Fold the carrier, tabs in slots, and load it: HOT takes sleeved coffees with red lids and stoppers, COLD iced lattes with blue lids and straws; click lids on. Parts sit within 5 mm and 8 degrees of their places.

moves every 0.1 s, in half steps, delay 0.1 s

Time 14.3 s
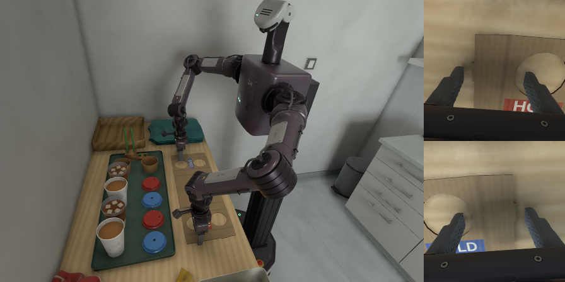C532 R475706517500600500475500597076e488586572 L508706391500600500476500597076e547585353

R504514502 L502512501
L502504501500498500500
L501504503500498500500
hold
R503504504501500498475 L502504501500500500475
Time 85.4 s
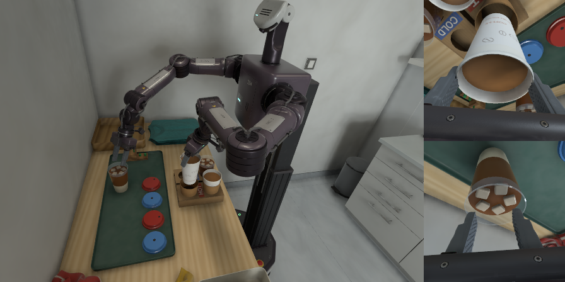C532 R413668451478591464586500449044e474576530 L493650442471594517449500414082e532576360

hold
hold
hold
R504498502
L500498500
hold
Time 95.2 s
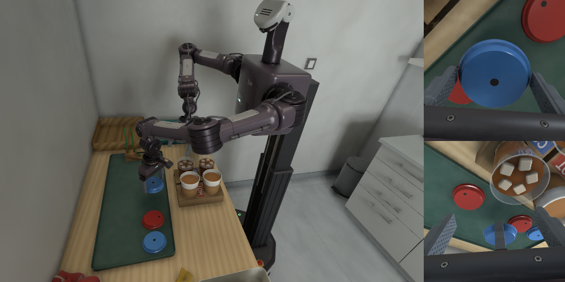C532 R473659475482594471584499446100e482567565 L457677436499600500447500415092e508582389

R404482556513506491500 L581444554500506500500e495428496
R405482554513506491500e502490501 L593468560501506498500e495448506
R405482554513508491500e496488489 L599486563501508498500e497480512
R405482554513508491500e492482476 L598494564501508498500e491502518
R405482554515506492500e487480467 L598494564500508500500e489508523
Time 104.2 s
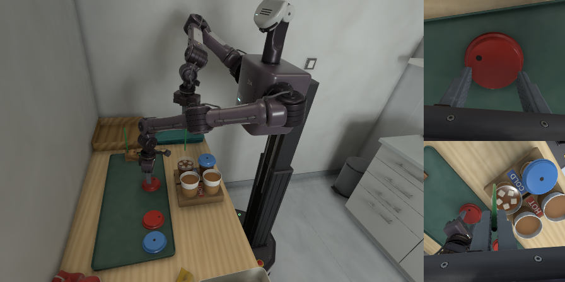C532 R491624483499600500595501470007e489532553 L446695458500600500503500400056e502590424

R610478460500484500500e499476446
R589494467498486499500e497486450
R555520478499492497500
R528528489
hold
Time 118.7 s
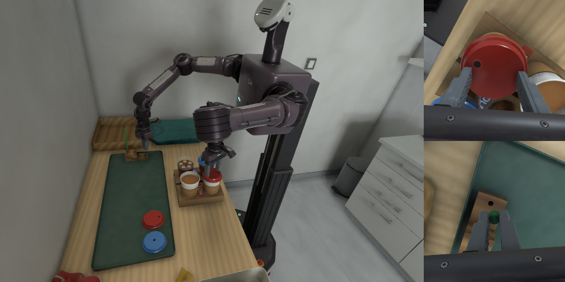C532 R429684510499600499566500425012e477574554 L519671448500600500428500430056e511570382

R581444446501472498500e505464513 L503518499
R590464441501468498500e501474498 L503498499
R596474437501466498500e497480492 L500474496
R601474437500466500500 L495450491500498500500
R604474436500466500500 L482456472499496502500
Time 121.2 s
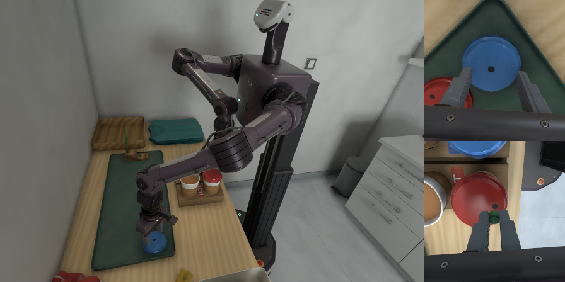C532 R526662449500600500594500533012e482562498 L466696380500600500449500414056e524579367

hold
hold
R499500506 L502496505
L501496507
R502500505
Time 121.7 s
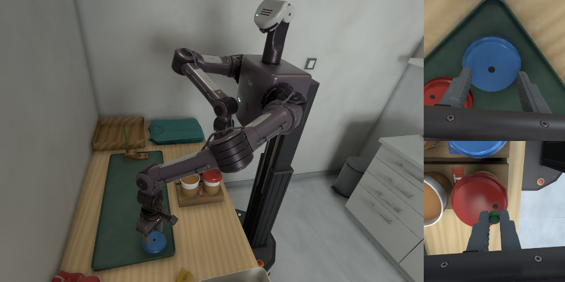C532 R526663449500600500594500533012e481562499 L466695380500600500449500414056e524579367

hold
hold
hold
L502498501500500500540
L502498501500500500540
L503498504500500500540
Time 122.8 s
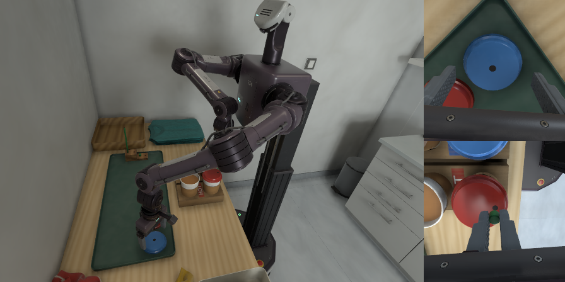C532 R526663449500600500594500533012e481562499 L466696380500600500449500414096e524579367

hold
hold
R502504501 L501504503
R504514500 L502520505e487514514
R504520500 L504532506e485518517
R502518501 L500530504e488524516
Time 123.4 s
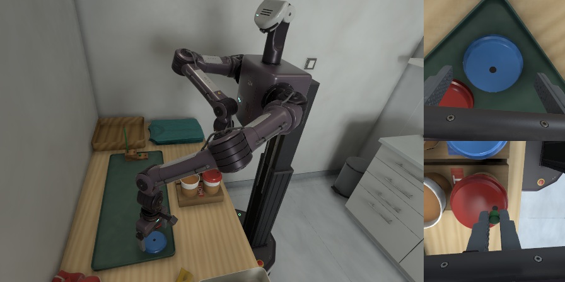C532 R526665449500600500594500533012e482564498 L466699381500600500448500414104e522581369

R501514503 L500526504e494528513
R503512504 L501524503e497530510
R504512502 L504518502e498524508
R502512501 L503508504
R501516503
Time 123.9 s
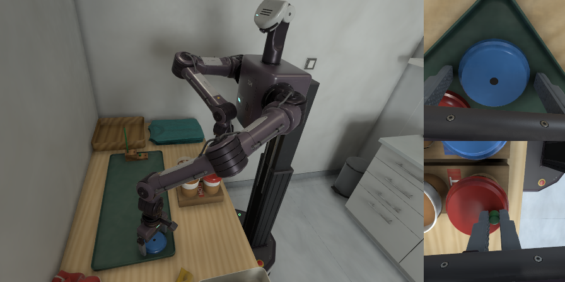C532 R526668449500600500594500533012e482566497 L466706381500600500449500414104e522587370

R501520503
R501518503
R500518504502500501504 L502498501
R500512504
R500502504
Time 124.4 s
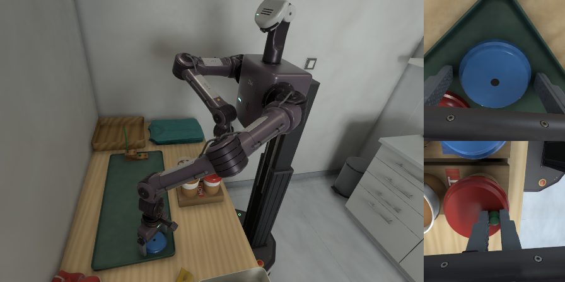C532 R526670449500600500594500533013e482567496 L466706381500600500448500414104e522587370

R500498504
hold
hold
hold
R501498503
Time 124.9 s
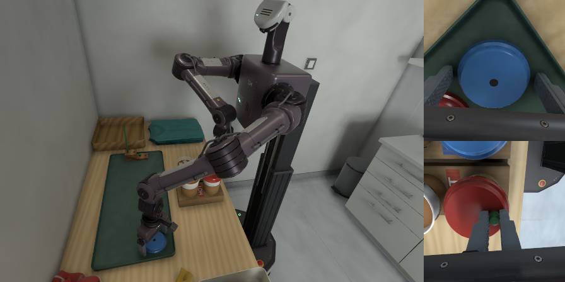C532 R526670449500600500594500533013e482567497 L466706381500600500448500414104e522587370

hold
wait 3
R503498504
R504496502 L504498502
hold
hold
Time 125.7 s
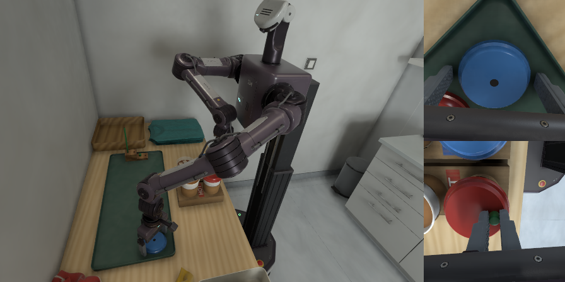C532 R526670449500600501594500533013e482566496 L466706381500600500448500414104e522587370

hold
R503498504498500499514 L501498503500498500486
hold
hold
hold
L504498502
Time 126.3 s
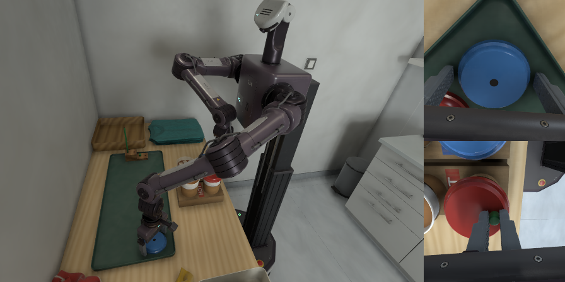C532 R526670449500600500594500533015e482566497 L466706381500600500449500414092e522587370

hold
R498488504 L502484501
R490466506 L501458503
R470458517500502500500 L503428508
R438470532 L507404519
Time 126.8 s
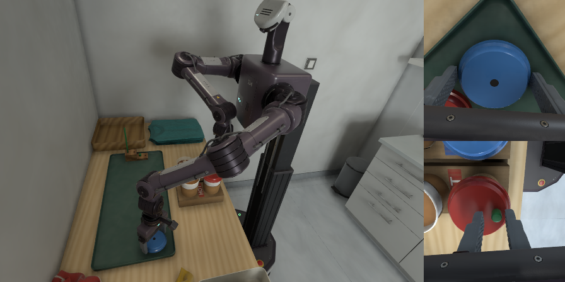C532 R525665449500600500594500533027e480563501 L466700381500600500449500414092e524582367

R411482546500504500500e475472585 L511398536e512444479
R399486554500504500500e481472591 L515406561
R396486555500504500500e488474590 L521422581
R395486552499504502500 L526444599
R396486550499504502500 L530462609
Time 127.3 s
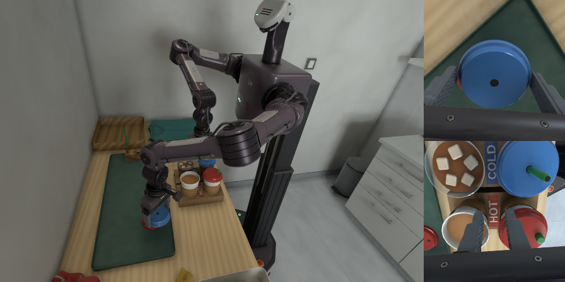C532 R499660462501600500596500529027e476556526 L470676396500600500449500414092e526570364

R398486551502506501500 L531472612
R397486553 L530476614e462498537
R397486553500504500500e509488551 L530478614e455494547
R397486553500506500500e508488539 L530476614
R396486550e506492529 L530476614
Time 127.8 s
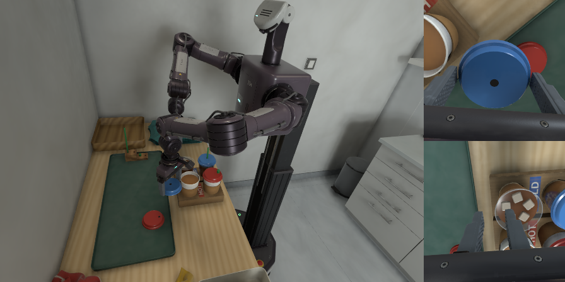C532 R469656476501600500597499525027e477552543 L478668427500600500449500414092e517569375

R396488550501504503500e505496522 L530478614
R398486551501504503500e502498510 L528478613e455482580
R398486551500504500500 L530480609e458476588
R397486548500506500500 L529482607e465470592
R397486548e492522485 L525496587e474486578
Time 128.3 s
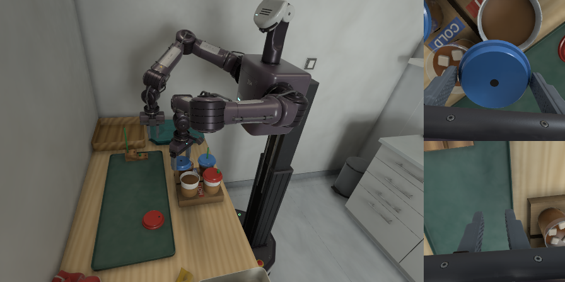C532 R440653490501600500598499521027e478552546 L485663458500600500449500414092e505564397

R399486549501504503500 L515520552e484510552
R402488548502506501500 L508530521
R401486544
R413486538501504503500 L504502497
R434488531 L504498497
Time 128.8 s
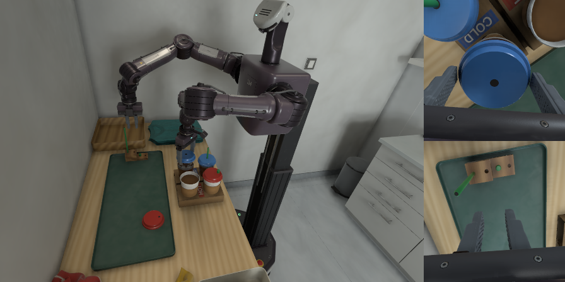C532 R411650503501600500598499517027e475557535 L488667469500600500449500414092e503566404

R461492521499502502500
Re496528467
R502496501
hold
R505498498
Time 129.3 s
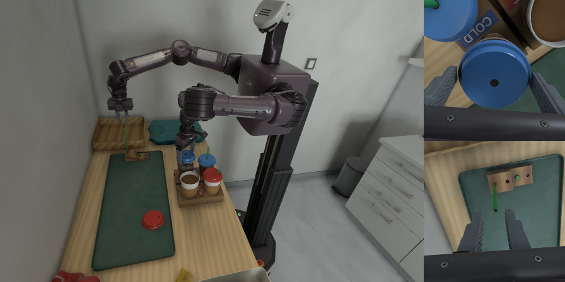C532 R403648507500600500599500516027e475560531 L488666469500600500449500414092e503566404

hold
hold
R508500497 L502500496
R509500495 L503500495
R508498497
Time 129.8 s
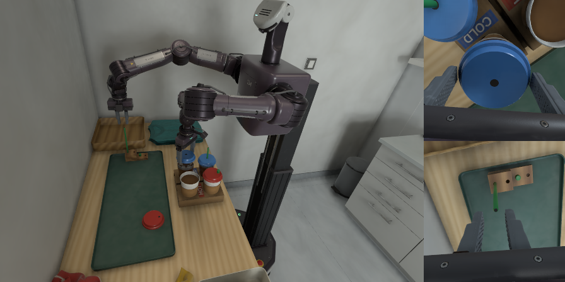C532 R404649506500600500599500516027e475560531 L488667468500600500449500414092e503566403

hold
hold
R506518501500500500493 L502514501
R506538501 L503528504
R504542500 L503530504
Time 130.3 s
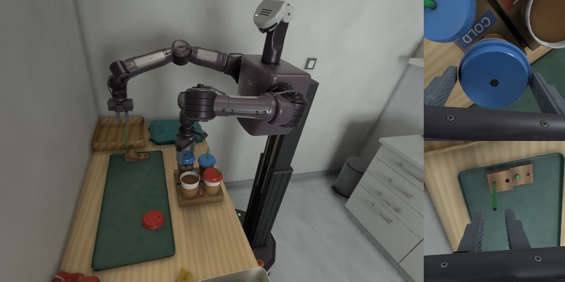C532 R404652506500600500599500516027e474563531 L488669468500600500449500414092e502568404

R505536498 L502524501
R507532499e499538484 L501518498
R506528501e500542482 L504512497
R506516501 L504506497
R507504499
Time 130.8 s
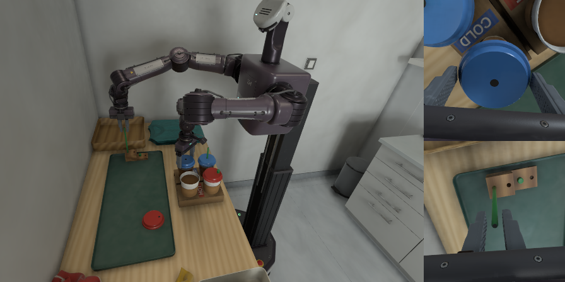C532 R404661506500600500599500516020e474570529 L487675469500600500449500414093e502571405

hold
hold
hold
L503500499
R506496501
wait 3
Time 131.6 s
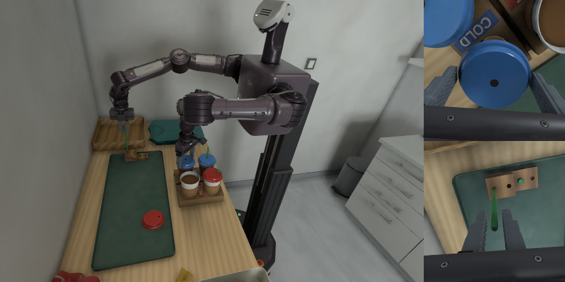C532 R404661506500600499599500516020e474570530 L488675469500600500449500414092e502571405

L503500499500500500508
hold
hold
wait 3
L503492499
L503480499
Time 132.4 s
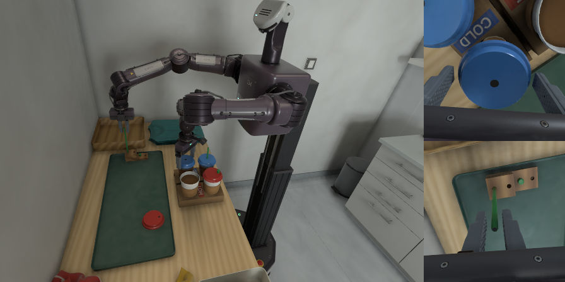C532 R404661506500600499599500516020e474570530 L488674469500600500449500414100e502571405

L504472497
L504474497
L503482499
L503490499
hold
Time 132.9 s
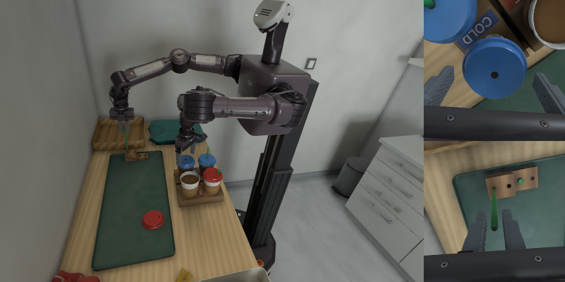C532 R404661506500600499599500516020e474570530 L488669469500600500449500414100e502568404

hold
R507498499502500501489 L503500499499500502460
L503500499499500502460
L504498497500500500460
hold
L503498499500500500469
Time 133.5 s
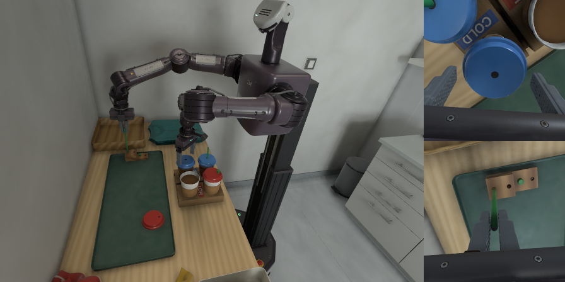C532 R404661506500600500599500516008e474570530 L488669469500600500449500414079e502568404

hold
hold
hold
R506494501 L503502499
R506476501 L503512499
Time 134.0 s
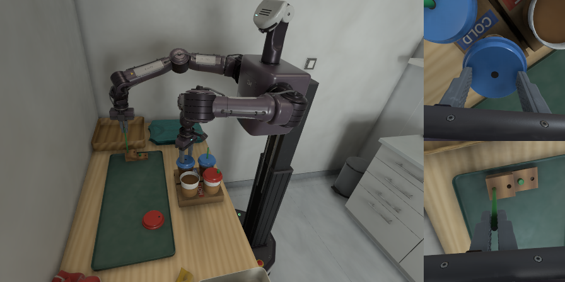C532 R404661506500600500599500516008e474569530 L488669469500600500449500414056e502568404

R505456498 L503522499
R507446499 L503524499
R507444499 L504530497
R511444496
R522448491 L502526496
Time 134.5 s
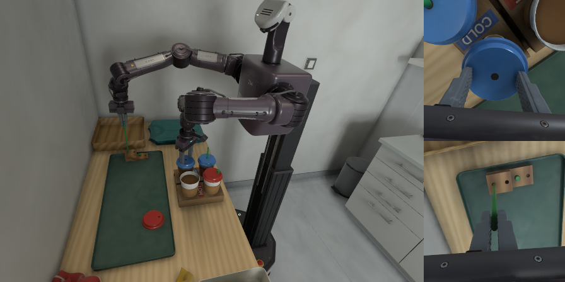C532 R405648506499600500599501516008e474561532 L488671469499600500449500414056e502569405

R551456478 L502508496e499496502
R582462464 L502488496500500500500
R601462455e521452554 L502466492
R610462451e521456539 L499448484
R613462450e520456523 L487466454
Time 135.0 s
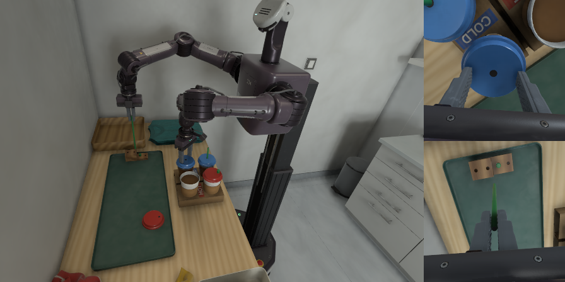C532 R423638498499600500599501516008e479549547 L487666468500600500449500414056e503565402

R611466449e518462513 L472498424500498500500
R606470449e518460504 L461522406500496500500
R604470450499500497500e516464499 L454530401500496500500
R606468451e517462493 L455534399500496500500
R609468452e516462485 L459534401500496500500
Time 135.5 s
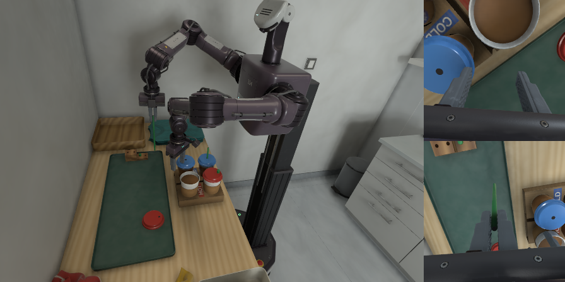C532 R452629485499600500599501516008e485538549 L477669446500600500451500413056e509565387

R609466452e511470481 L461534401
R607466452e508478475 L461534401499496502500
R603472452e514466467 L456536401
R596480457e515468465 L455538403500496500500
R568502468e501490470 L465554417500496500500
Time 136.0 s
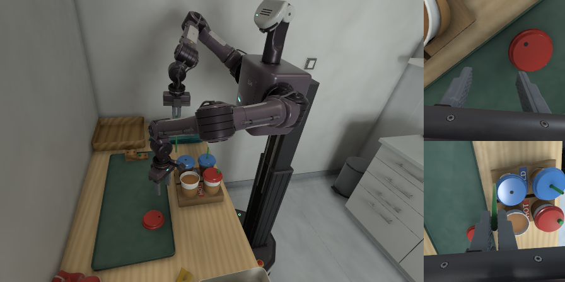C532 R481621472499600500599501516008e489528543 L465679418500600500454500411056e514569379

R536526484e489510477 L474570439
R515526496 L483566465
R505510503498500499500 L493552488
L500528500
hold
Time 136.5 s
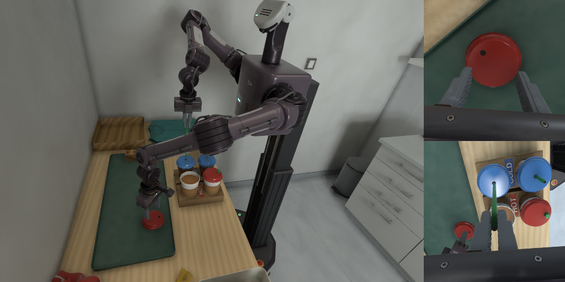C532 R488624469500600500599500516008e488530540 L459695406501600500455500411056e512579381

hold
L502498501
hold
hold
R499500502
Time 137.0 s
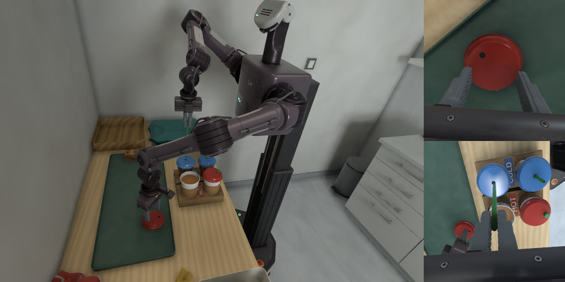C532 R488624469500600500599500516008e488530540 L459695406500600500455500410056e513579381

R498502504 L502498505
R498502504
hold
hold
L502498501500500500540
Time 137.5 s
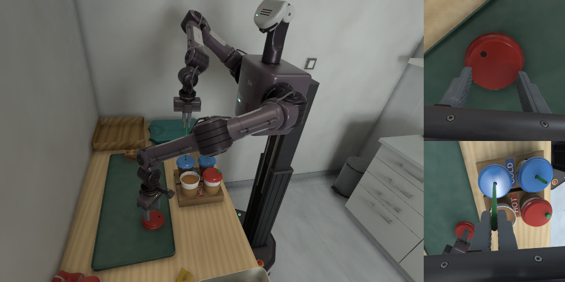C532 R487625469500600500599500516008e488530540 L459695406500600500455500410056e512579381

L502498501500500500540
L504498502500500500540
L504498502500500500540
L502498501500498500534
hold
hold
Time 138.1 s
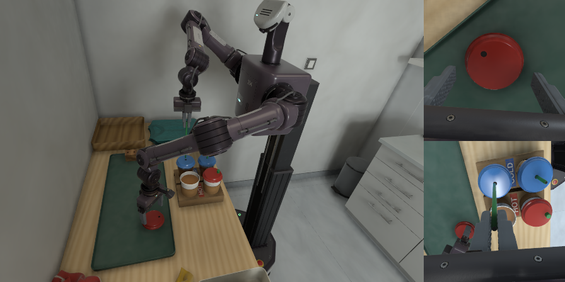C532 R487625469500600500599500516008e488530540 L459695406500600500456500410099e512579381

hold
hold
R504502502 L504510502499506502500
R506510501 L504526502499514502500
R506514501 L502532501500514500500e496534513
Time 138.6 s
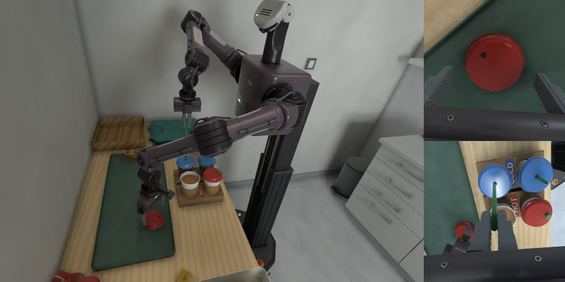C532 R488626469500600500599500516008e487531540 L459698407500600500452500412103e512581382

R502516501 L503530499e497538512
R502516501 L503528499500502500500e499532511
R502516501 L502524501
R504510502 L504514502
L504504502
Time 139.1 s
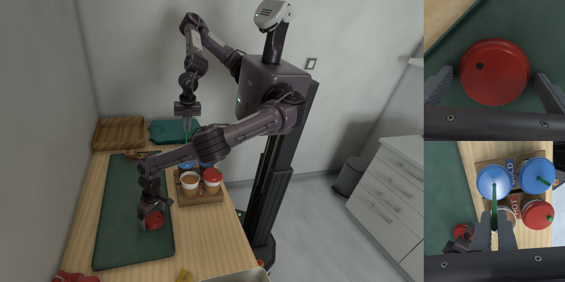C532 R487630469500600500599500516008e486533539 L459706406500600500449500414103e512587383

hold
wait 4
L502496501
hold
hold
R504526502
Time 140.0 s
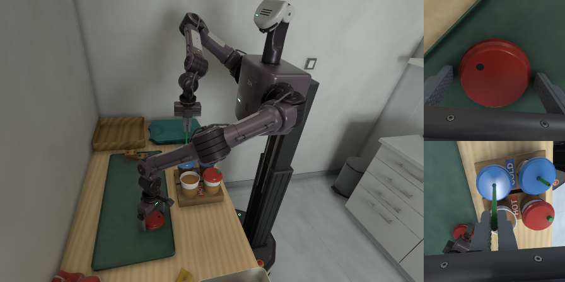C532 R488630469500600500599500516008e486533539 L459705407500600500449500414103e512587383

R504552502
R502568501
R502572501e480534477
R504572502e481534475
R504570502e481540475
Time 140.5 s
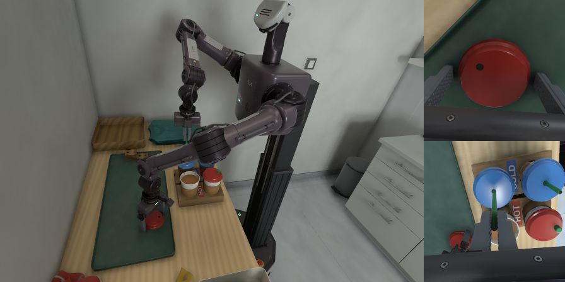C532 R488646469500600500599500516008e480541533 L459705406500600500449500414103e512587383

R503562504e484538481
R501550503
R501536503
R502526501
R504514502
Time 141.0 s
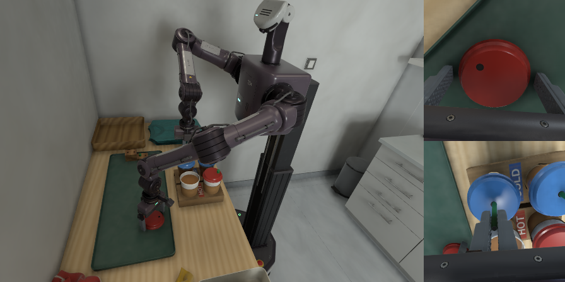C532 R488660469500600500599500516008e477549530 L459705407500600500449500414103e512587383

hold
hold
hold
R502498501500500500520 L502498501500500500487
hold
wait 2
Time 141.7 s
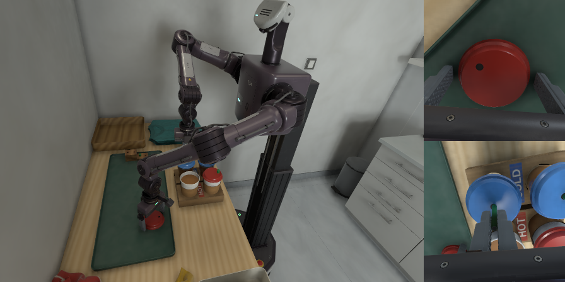C532 R488662469500600500599500516008e477550530 L459705406500600500449500414103e512587383

hold
hold
hold
hold
R502482501 L504484502
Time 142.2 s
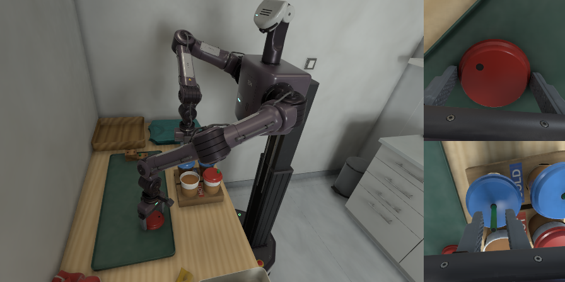C532 R488662469500600500599500516027e477550530 L459705406500600500449500414092e512587383

R502452501 L504456502
R489440510500508500500 L507424503
R466450526500524500500e511474541 L515400511
R437480543500540500500e507492550 L527394526
R413514556500552500500e499518548 L542400542
